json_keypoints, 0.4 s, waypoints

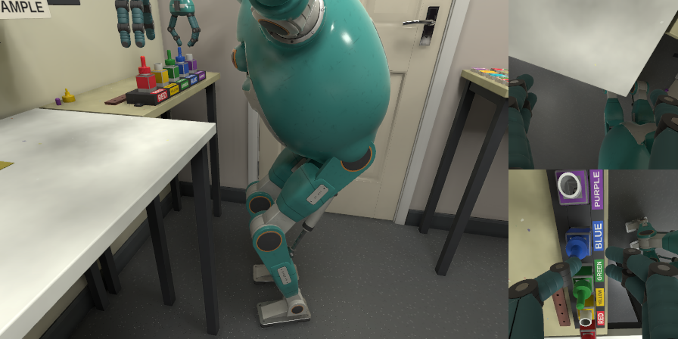R 343 -341 954, 0 -1 -100, -95 31 0, 26, tips 0 -22 145, 12 21 146, -12 21 146. L 357 240 1015, 0 0 -100, 0 -100 0, 126, tips 0 75 145, 12 -74 147, -12 -74 147. Base. Camera 210 879 1056, -9 -88 -46, -100 10 1
{"right": {"points": [343.3, -340.1, 1074.2, 365.2, -348.1, 954.2, 321.3, -333.9, 954.1], "thumb": [0.0, -22.0, 144.9], "index": [11.5, 21.3, 146.4], "middle": [-11.5, 21.2, 146.1]}, "left": {"points": [357.4, 240.1, 1135.4, 357.5, 167.0, 1015.4, 357.2, 313.1, 1015.3], "thumb": [0.0, 75.1, 145.4], "index": [11.5, -74.0, 146.5], "middle": [-11.5, -74.1, 146.5]}, "base": [0.0, 0.0, 0.000]}

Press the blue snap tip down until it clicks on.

{"right": {"points": [343.5, -340.5, 1056.7, 365.6, -348.6, 936.7, 320.6, -334.1, 936.7], "thumb": [0.0, -23.2, 145.4], "index": [11.5, 22.3, 146.3], "middle": [-11.5, 21.4, 146.1]}, "left": {"points": [357.5, 240.0, 1135.3, 357.6, 166.9, 1015.3, 357.4, 313.0, 1015.3]}, "base": [0.1, 0.1, 0.000]}
